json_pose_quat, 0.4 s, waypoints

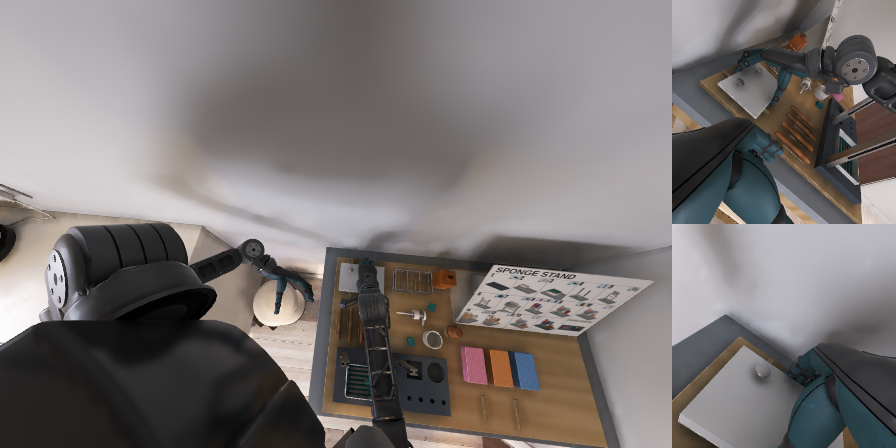R 361 93 26, 1 2 -100, 71 71 2, 96, tips 15 -12 123, 21 105 124, 4 105 125, -13 105 122. L 121 164 116, -44 -83 -35, -87 29 41, 96, tips 15 12 123, 21 -106 124, 4 -106 125, -13 -107 122. Base. Camera 197 45 886, 25 30 -92, 77 -64 0
{"right": {"position": [0.361, 0.093, 0.026], "rotation": [0.002, 0.384, 0.923, 0.012], "gripper": 0.096, "thumb": [0.015, -0.012, 0.123], "index": [0.021, 0.105, 0.124], "middle": [0.004, 0.105, 0.125], "ring": [-0.013, 0.105, 0.122]}, "left": {"position": [0.121, 0.164, 0.116], "rotation": [0.541, 0.571, -0.592, 0.175], "gripper": 0.096, "thumb": [0.015, 0.012, 0.123], "index": [0.021, -0.106, 0.124], "middle": [0.004, -0.106, 0.125], "ring": [-0.013, -0.107, 0.122]}, "base": [0.000, 0.000, 0.000]}

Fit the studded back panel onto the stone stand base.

{"right": {"position": [0.357, 0.086, 0.069], "rotation": [0.002, 0.383, 0.923, 0.045], "gripper": 0.087, "thumb": [0.014, -0.001, 0.125], "index": [0.021, 0.100, 0.126], "middle": [0.004, 0.101, 0.125], "ring": [-0.012, 0.103, 0.122]}}
